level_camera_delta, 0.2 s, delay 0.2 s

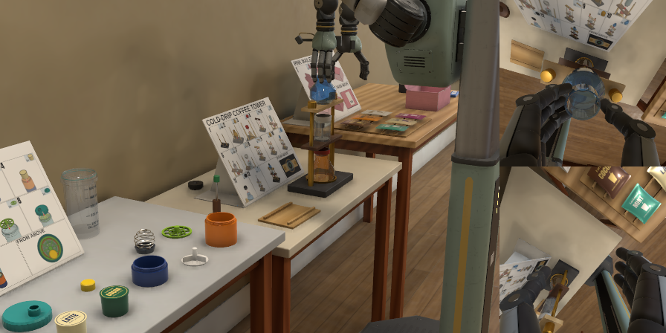R 356 402 2499, 1 100 -1, 99 0 15, 100, tips 0 -59 145, 23 58 147, 0 58 147, -23 57 147. L 237 359 2211, -1 100 -2, 30 2 95, 50, tips 0 34 145, 23 -25 146, 0 -33 147, -23 -23 145. Base. Camera 732, 0 29 96, 100 1 0

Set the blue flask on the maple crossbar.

R500500500500500500501i500499500m500500500r500500500 L497470499500496500523t500514500i500481500m500488499r500479501 B500500500
